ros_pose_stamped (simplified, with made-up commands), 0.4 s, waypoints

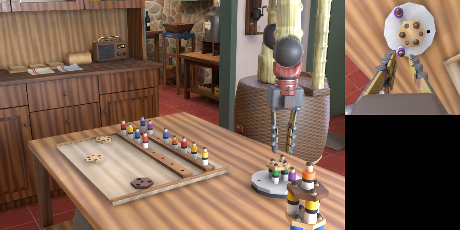R 318 495 106, 1 0 -100, 96 -29 1, 28. Base. Camera 981 1478 537, -30 -91 -28, -95 32 -2
pose: {position: {x: 0.3179, y: 0.4954, z: 0.1062}, orientation: {x: 0.804, y: 0.595, z: 0.004, w: 0.002}}
gripper: {position: 0.0284}
base: {forward: 0.0000, left: 0.0000, turn_left: 0.000}

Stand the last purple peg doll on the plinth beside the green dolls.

pose: {position: {x: 0.3883, y: 0.3709, z: 0.1316}, orientation: {x: 0.856, y: 0.517, z: 0.003, w: 0.003}}
gripper: {position: 0.0344}
base: {forward: 0.0002, left: 0.0001, turn_left: 0.000}
